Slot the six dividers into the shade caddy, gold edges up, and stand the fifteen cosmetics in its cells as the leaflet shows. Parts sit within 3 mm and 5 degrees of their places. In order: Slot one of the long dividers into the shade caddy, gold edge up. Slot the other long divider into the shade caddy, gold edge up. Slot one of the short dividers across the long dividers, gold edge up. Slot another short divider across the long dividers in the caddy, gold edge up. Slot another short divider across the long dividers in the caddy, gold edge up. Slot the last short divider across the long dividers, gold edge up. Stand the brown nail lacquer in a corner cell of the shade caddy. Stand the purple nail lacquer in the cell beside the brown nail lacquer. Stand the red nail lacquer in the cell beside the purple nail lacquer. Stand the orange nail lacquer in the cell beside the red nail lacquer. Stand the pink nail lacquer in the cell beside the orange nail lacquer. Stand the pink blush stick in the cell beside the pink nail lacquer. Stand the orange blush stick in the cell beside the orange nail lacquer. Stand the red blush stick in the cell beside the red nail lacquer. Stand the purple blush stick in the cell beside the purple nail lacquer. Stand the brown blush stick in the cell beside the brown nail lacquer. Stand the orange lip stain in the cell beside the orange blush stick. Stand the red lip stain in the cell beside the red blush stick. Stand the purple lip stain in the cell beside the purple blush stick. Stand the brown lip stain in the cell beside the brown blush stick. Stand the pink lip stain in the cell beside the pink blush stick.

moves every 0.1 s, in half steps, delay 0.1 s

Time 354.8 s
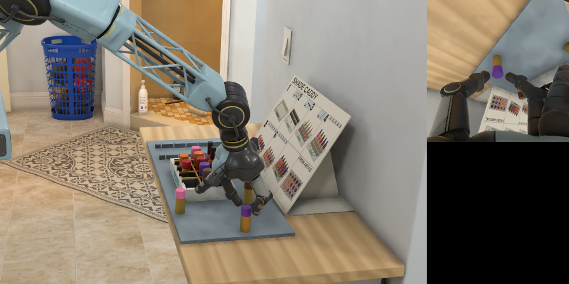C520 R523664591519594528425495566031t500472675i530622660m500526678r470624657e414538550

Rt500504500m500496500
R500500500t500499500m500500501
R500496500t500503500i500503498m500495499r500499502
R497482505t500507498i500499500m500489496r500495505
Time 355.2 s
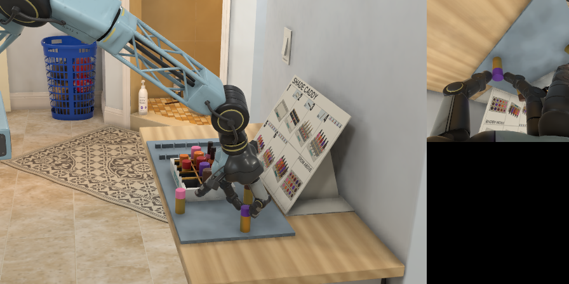C520 R523665591519594528425496566023t500476675i530621660m500522678r470624657e415538550

R491462515t500512496i500495504m500482493r500493506
R477446535500498500500i500492506m500484494r500493506
R463440556i500492506r500492506
R455444571i500492506r500492506
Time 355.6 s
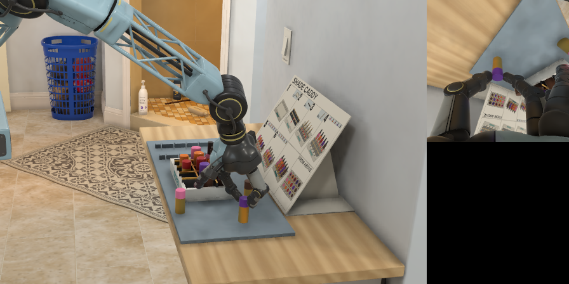C520 R520658594519594528425496566019t500477675i530617663m500520677r470618663e412533552

R451450579500498500500i500492505r500492506
R448456581i500492505r500492505
R446460583501498502500i500492505r500493505
R446464586501496502500i500492505
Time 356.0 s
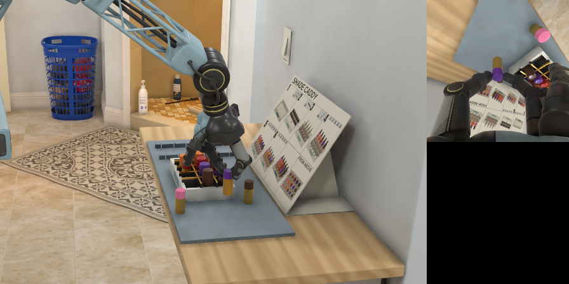C520 R510648610520594528424497565019t500477675i530607670m500520677r470609669e405520560

R444470587i500492504r500496502
R443478588i500495502r500502499
R443484588501498502500
R446496586i500496501r500499500
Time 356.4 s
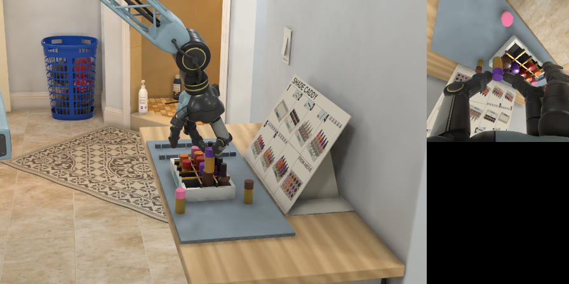C520 R498642628519594528423496564019t500477675i530598675m500520677r470604673e400509570

R450510577r500499500
R461528560502498499500
R475542539r500496502
R488544517501498502500
